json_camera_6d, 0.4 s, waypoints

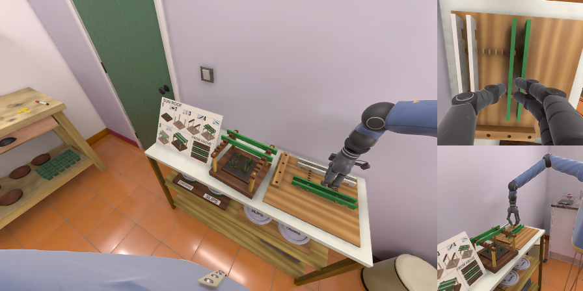R 510 160 758, 0 71 70, -49 62 -62, 15, tips 0 -20 177, 15 18 178, -15 18 178. Base. Camera 747, -1 -71 -70
{"arm": {"position": [0.510, 0.160, 0.758], "rotation": [0.873, 0.342, -0.347, -0.487, 0.616, -0.619], "gripper": 0.015, "thumb": [0.000, -0.020, 0.177], "index": [0.015, 0.018, 0.178], "middle": [-0.015, 0.018, 0.178]}, "base": [0.000, 0.000, 0.000]}

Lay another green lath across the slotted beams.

{"arm": {"position": [0.517, 0.195, 0.787], "rotation": [0.874, 0.340, -0.348, -0.487, 0.619, -0.616], "gripper": 0.015, "thumb": [0.000, -0.020, 0.177], "index": [0.015, 0.018, 0.178], "middle": [-0.015, 0.018, 0.178]}, "base": [0.000, 0.000, 0.000]}
